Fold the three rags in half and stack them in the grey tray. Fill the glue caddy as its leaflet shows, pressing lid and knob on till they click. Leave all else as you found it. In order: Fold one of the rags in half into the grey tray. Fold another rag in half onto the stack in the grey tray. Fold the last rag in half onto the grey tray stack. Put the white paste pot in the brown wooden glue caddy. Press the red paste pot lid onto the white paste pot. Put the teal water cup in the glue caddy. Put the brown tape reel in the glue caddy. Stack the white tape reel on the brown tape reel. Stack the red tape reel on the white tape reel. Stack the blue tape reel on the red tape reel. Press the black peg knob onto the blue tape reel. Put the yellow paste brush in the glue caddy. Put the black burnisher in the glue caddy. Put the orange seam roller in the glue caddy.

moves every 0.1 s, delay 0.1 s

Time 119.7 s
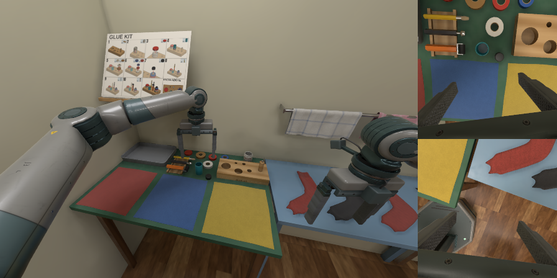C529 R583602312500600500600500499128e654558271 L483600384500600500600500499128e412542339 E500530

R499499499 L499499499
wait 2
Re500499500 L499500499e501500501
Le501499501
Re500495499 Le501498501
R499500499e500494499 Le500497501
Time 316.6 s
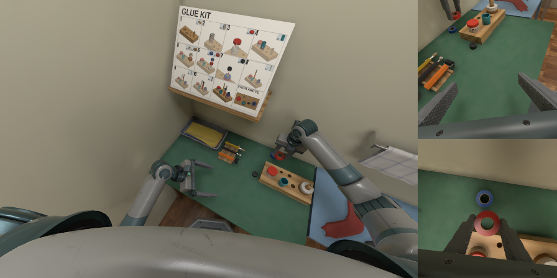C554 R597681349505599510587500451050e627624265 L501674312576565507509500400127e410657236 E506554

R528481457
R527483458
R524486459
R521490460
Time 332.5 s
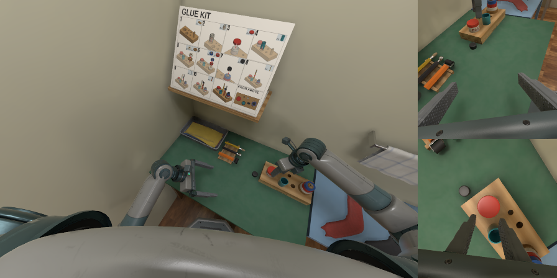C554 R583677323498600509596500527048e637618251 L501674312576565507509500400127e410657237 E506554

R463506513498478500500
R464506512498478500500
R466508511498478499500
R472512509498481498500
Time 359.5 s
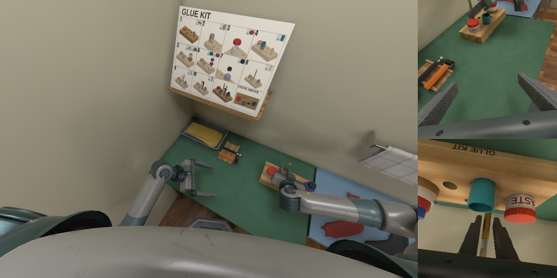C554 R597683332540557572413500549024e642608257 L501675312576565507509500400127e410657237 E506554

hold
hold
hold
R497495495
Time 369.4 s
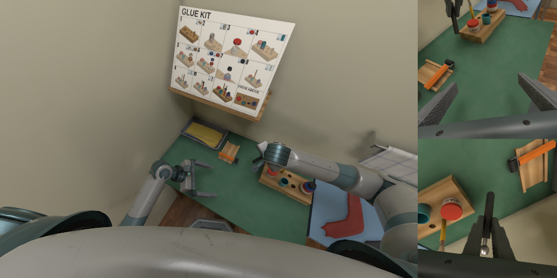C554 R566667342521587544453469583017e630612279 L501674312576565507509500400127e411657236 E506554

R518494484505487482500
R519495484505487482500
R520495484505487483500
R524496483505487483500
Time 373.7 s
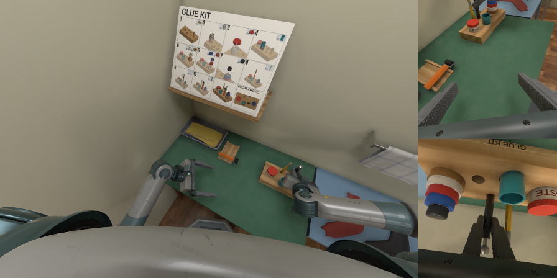C554 R607678327540558571413500549017e649597253 L501674312576565507509500400127e410657237 E506554

hold
R499502499
R499505499
R499507499
R499508499
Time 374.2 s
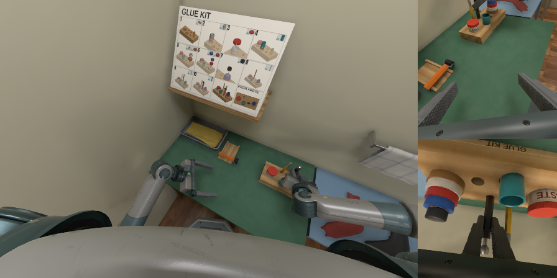C554 R607679327540558571413500549017e649597254 L501674312576565507509500400127e410657237 E506554

R499508499
R499507499
R499504499
hold
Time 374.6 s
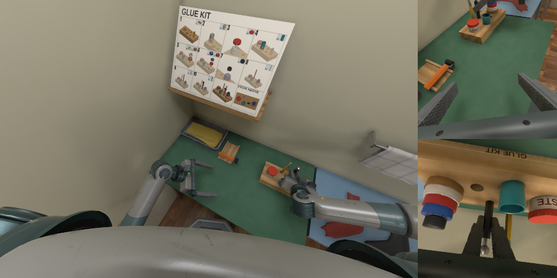C554 R607682327540558571413500549017e648599254 L501674312576565507509500400127e410657237 E506554

hold
hold
hold
R499499499500499500510
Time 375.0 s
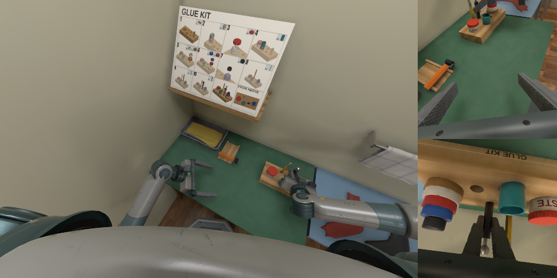C554 R607683327540558571413500549017e648599254 L501674312576565507509500400127e410657237 E506554

R499499499500499500508
hold
hold
hold
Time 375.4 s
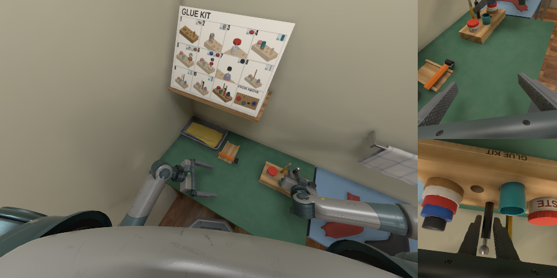C554 R607683327539558572412500548025e648599253 L501674312576565507509500400127e410657237 E506554

hold
R497496496
R495492491
R491487484
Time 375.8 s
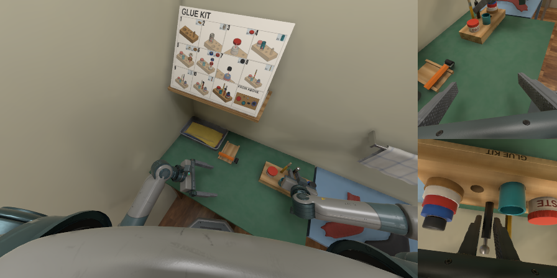C554 R607682326539558572412500548025e648599253 L501674312576565507509500400127e410657237 E506554

R488483480
R482481481500501500500
R477481485500502501503
R469483495499503504500
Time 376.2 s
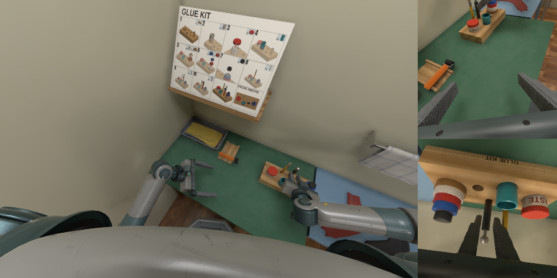C554 R603678321539558571412500548025e648599252 L501674312576565507509500400127e410657237 E506554

R464485503498505506505
R464488509497508510500e484517526
R467492511496510513500e484514527
R470494511496512516500
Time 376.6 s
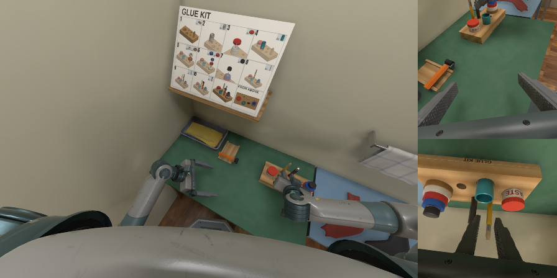C554 R591672321539563567416493555030e644604257 L501674312576565507509500400127e410657237 E506554

R472496511495513517500
R472495511495513518500
R471495511495513518503
R471495511495513518500
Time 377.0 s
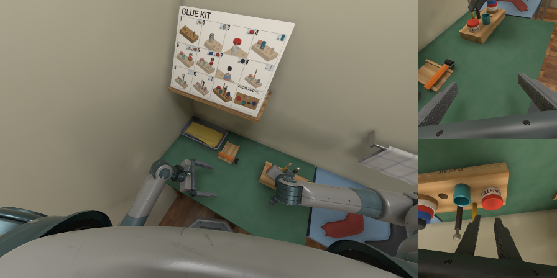C554 R583671325535573559427482566030e640608265 L501674312576565507509500400127e411657237 E506554

R471495511495513518500
R472495512494514518500
R471496512494513519500
R472497512495513519500
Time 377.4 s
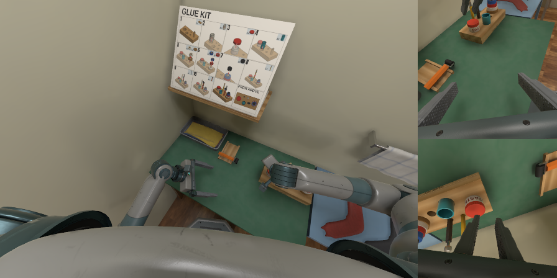C554 R573670329527583549443473577033e636610270 L501674312576565507509500400127e411657237 E506554

R474498511495513518500
R476501511495513518500
R477503511495513518500
R478504512495513518500
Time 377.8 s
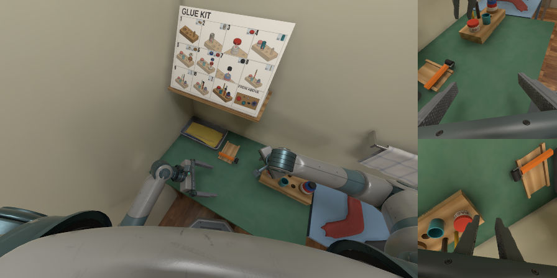C554 R564669333515590540463468587033e633612274 L501674312576565507509500400127e411657237 E506554

R478504512495513518500
R478504512495513518500
R478504512495514518500
R478503512495514518500
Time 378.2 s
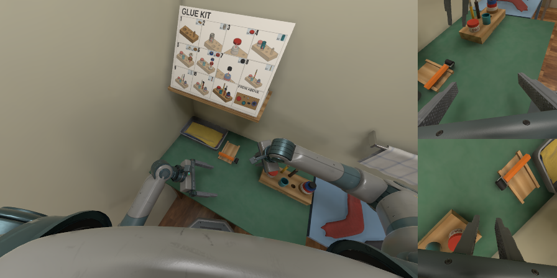C554 R556672338499595532487468594033e631614275 L501674312576565507509500400127e411657236 E506554

R478503512495513519500
R478505512495513519500
R478507513495513518500
R477511513495513518500
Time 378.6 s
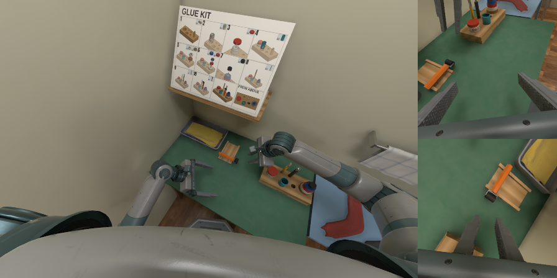C554 R549673343482595528509474596033e629617274 L501674312576565507509500400127e411657236 E506554

R477516513495513518500
R476519513495513518500
R476520512495514518500
R476520513496514518500
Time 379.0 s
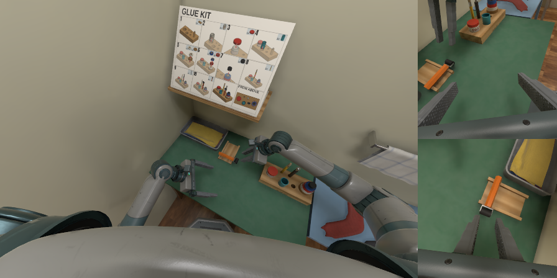C554 R541679347467591525528484595033e625622272 L501674312576565507509500400127e411657236 E506554

R477521513496513518500
R477522513496511515500
R478523512497509512500
R481522510498506508500
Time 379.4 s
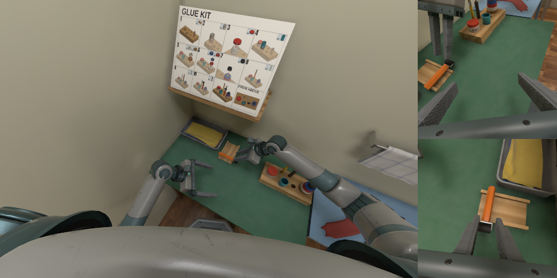C554 R534686352454585526543495590033e620628269 L501674312576565507509500400127e411657236 E506554

R485519507
R491512504
hold
hold
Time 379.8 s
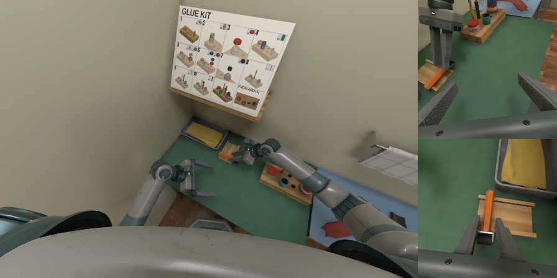C554 R528693355449582527548500588033e615633269 L501674312576565507509500400127e411657236 E506554

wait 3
R498502500
R495506501
R493509502
R492510503
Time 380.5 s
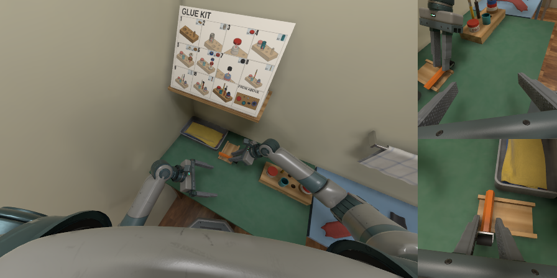C554 R528694355450582527548500588033e614633270 L501674312576565507509500400127e411657236 E506554

R492510503
R493509503
hold
R498502500
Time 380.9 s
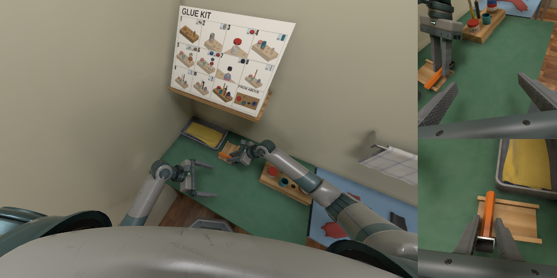C554 R525698356449582527548500588033e611635271 L501674312576565507509500400127e411657236 E506554

hold
hold
R499499499500500500494
hold
R500499500500500500494
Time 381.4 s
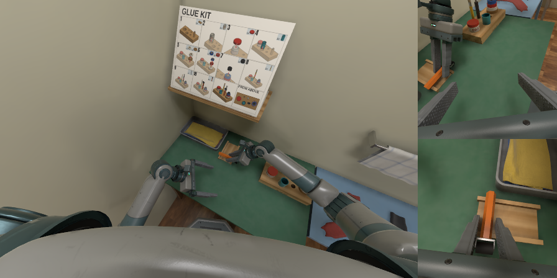C554 R525699357450582527548500588026e610635271 L501674312576565507509500400127e411657236 E506554

R500499500
R500499499500500500494
hold
R499499499500500500494
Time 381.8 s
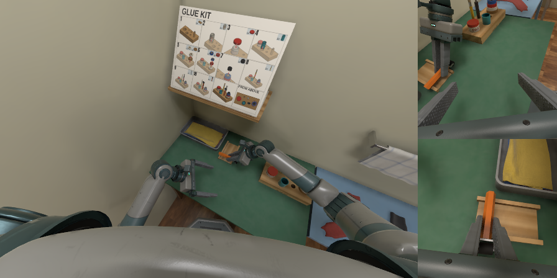C554 R525699357450582527548500588021e610635271 L501674312576565507509500400127e411657236 E506554

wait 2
R501493499
R502486498
R506476496501499499500
R510468494501498497500
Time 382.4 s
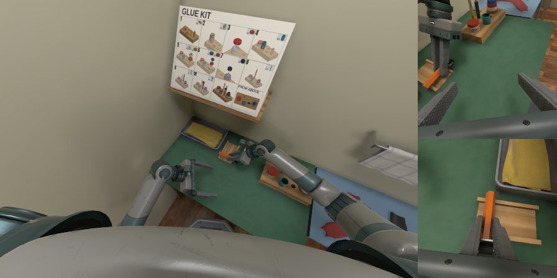C554 R525696356450582527548500588021e611635271 L501674312576565507509500400127e411657236 E506554

R518461490502495493500
R525458487503492489500
R528461485504490486500
R527467485504488484500
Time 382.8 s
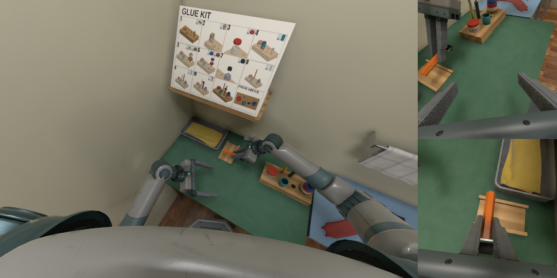C554 R532683353456585527542493591021e617629272 L501674312576565507509500400127e411657236 E506554

R524475487505487483500
R521483489505487482500
R518488490505487482500
R517490491505487482500
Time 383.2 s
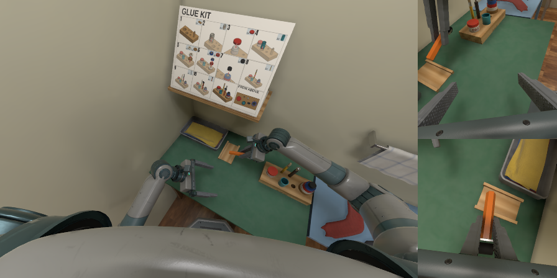C554 R540675349470591527526481595021e624622275 L501674312576565507509500400127e411657236 E506554

R517489491505486482500
R517489491505486482500
R517489491505487481500
R517490491505487481500
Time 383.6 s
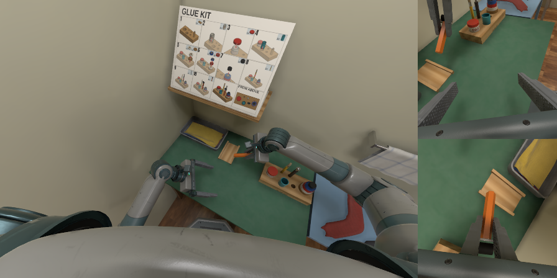C554 R546672346485595529505472596021e625617279 L501674312576565507509500400127e411657236 E506554

R518491491505487481500
R520492490505487482500
R521494489505487482500
R522495488505487482500
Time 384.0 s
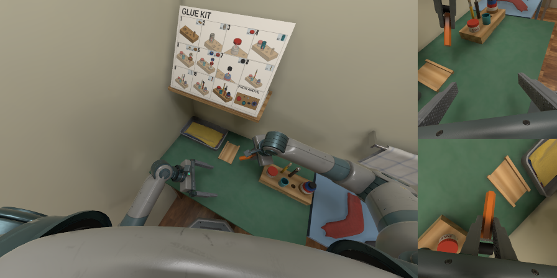C554 R553669343501594533483467593021e626614282 L501674312576565507509500400127e411657236 E506554

R521495488505486482500
R521495488505486482500
R521495488506487481500
R521494488506487481500
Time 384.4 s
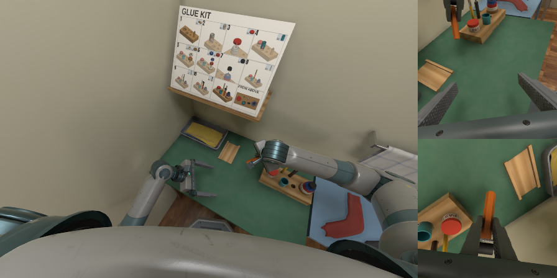C554 R560668339515590540461468586021e628612281 L501674312576565507509500400127e411657236 E506554

R521494488506487482500
R521493489505487482500
R520494489505487482500
R521494489505487481500
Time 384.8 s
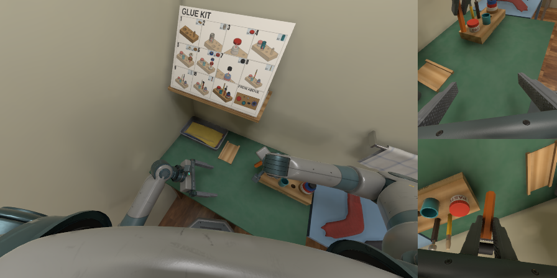C554 R567666336526584549444472578021e631610280 L501674312576565507509500400127e411657236 E506554

R523495487505487481500
R526496485505487481500
R530497482505487482500
R532498480505487482500
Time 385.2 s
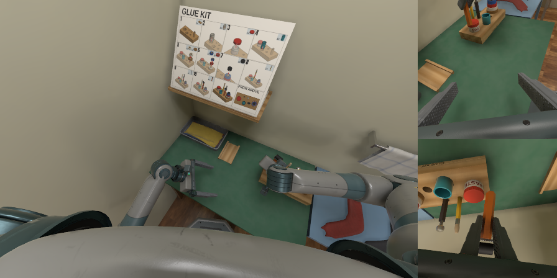C554 R575665332535574558427482566021e634608277 L501674312576565507509500400127e411657236 E506554

R534499479505487482500
R534499479505488483500
R533499480504491487500e522481473
R532499481503494492500
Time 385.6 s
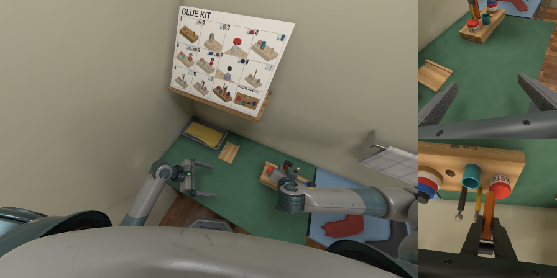C554 R586665325539562568416495553021e641604268 L501674312576565507509500400127e410657237 E506554

R531499481
R530500481
R529500481
R527502482
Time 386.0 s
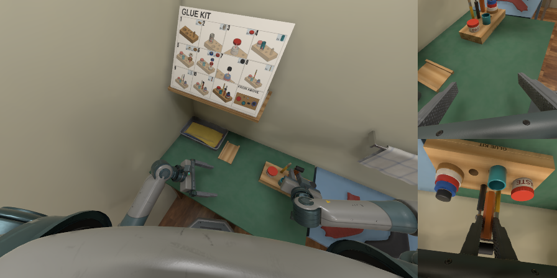C554 R598665318540557572413500549021e648596258 L501674312576565507509500400127e410657237 E506554

R522505484
R516509487
R509512490
R505514494
